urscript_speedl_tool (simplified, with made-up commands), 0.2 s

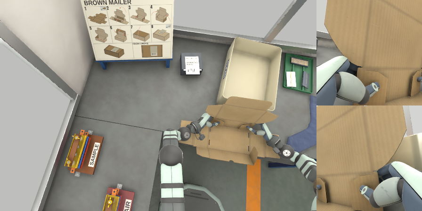R 458 962 221, -92 32 22, 14 -25 96, 0, tips 17 39 100, 18 53 105, 4 48 104, -10 48 102. L 309 961 248, 93 35 -10, -19 24 -95, 1, tips 15 -35 101, 15 -50 104, 4 -46 103, -10 -45 100. Base. Camera 1827, 0 94 33, 100 0 0

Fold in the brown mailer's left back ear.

right: speedl(in_tool([0.000, -0.013, -0.003, 0.00, 0.00, 0.00]), a=5)
right: rq_move(255)
right: set_thumb([0.025, -0.023, 0.019])
right: set_index([0.000, 0.019, 0.016])
right: set_middle([0.000, 0.000, 0.000])
right: set_ring([0.000, 0.000, 0.000])
left: speedl(in_tool([-0.005, 0.004, -0.001, 0.02, 0.01, 0.11]), a=5)
left: rq_move(255)
left: set_thumb([0.000, 0.000, 0.000])
left: set_index([0.000, 0.000, 0.000])
left: set_middle([0.000, 0.000, 0.000])
left: set_ring([0.000, 0.000, 0.000])
set_base([0.000, 0.000, 0.00])
